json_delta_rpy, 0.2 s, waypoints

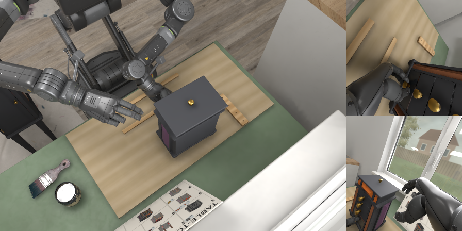R 619 -190 1088, 35 50 -79, 79 29 53, 60, tips 15 9 125, 24 84 125, 7 84 126, -10 40 66, -22 39 59. L 609 -12 849, 97 -9 -21, 11 -60 79, 11, tips 15 -33 124, 24 -59 125, 6 -59 124, -9 -40 58, -21 -40 53. Base. Camera 1002 -327 1887, -34 26 -90, 59 80 1

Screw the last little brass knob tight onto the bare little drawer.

{"right": {"position": {"x": -0.1, "y": 0.2, "z": 0.2}, "thumb": {"thumb_x": 0.0, "thumb_y": 0.1, "thumb_z": 0.0}, "index": {"index_x": 0.0, "index_y": 0.1, "index_z": 0.0}, "middle": {"middle_x": 0.0, "middle_y": 0.1, "middle_z": 0.0}, "ring": {"ring_x": 0.0, "ring_y": 0.0, "ring_z": 0.1}, "little": {"little_x": 0.2, "little_y": -0.1, "little_z": -0.5}}, "left": {"position": {"x": 0.0, "y": -0.1, "z": -1.3}, "rotation": {"roll": 27.4, "pitch": -1.8, "yaw": -0.2}, "grip": 0.00, "thumb": {"thumb_x": 2.1, "thumb_y": -18.3, "thumb_z": -6.1}, "index": {"index_x": -1.5, "index_y": 8.0, "index_z": -2.8}, "middle": {"middle_x": -0.1, "middle_y": 5.7, "middle_z": -2.6}, "ring": {"ring_x": -1.0, "ring_y": -1.0, "ring_z": -1.6}, "little": {"little_x": 0.2, "little_y": -0.5, "little_z": -0.8}}, "base": {"forward": 0.2, "left": 0.2, "turn_left": 0.0}}
